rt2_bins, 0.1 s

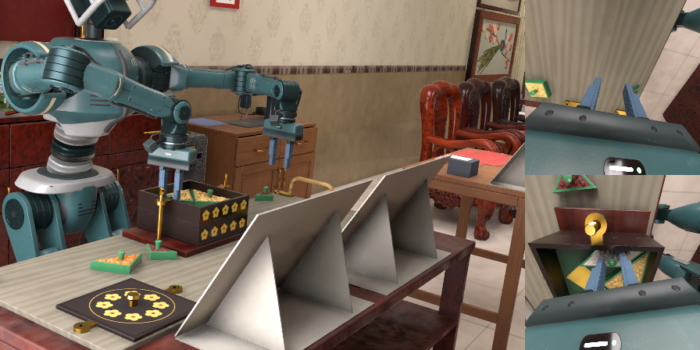R 396 -72 963, 0 0 -100, -97 -25 0, 26. L 434 363 1002, -1 -1 -100, -100 1 1, 40. Base. Camera 1483 -1350 1406, -53 82 -22, 83 56 9

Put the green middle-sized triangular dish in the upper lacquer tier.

0 130 122 142 128 128 128 195 128 128 128 128 128 128 163 128 128 128
